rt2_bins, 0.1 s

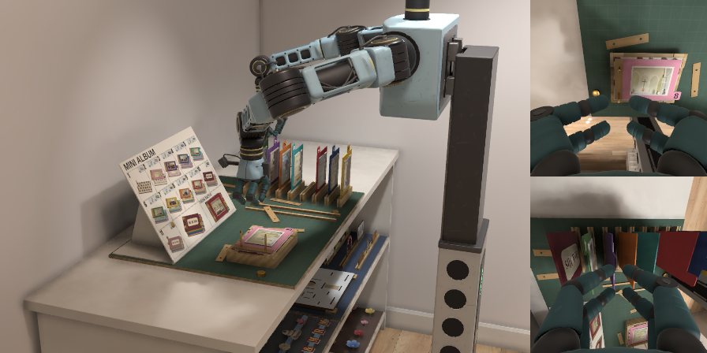R 558 -312 1041, -20 0 -98, -98 0 20, 9, tips 19 -12 131, 19 13 131, -19 13 131, -19 -13 131. L 412 231 990, 0 0 -100, 1 -100 0, 21, tips 19 19 109, 19 -18 109, -19 -18 109, -19 18 109. Base. Camera -271 1885 1669, 35 -88 -32, -93 -36 0

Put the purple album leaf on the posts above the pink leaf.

0 128 127 120 128 128 128 235 128 128 128 128 128 128 128 128 128 128 128 128 128 128 128 128 128 128 206 128 128 128 128 128 128 128 128 128 128 128 128 128 128 128
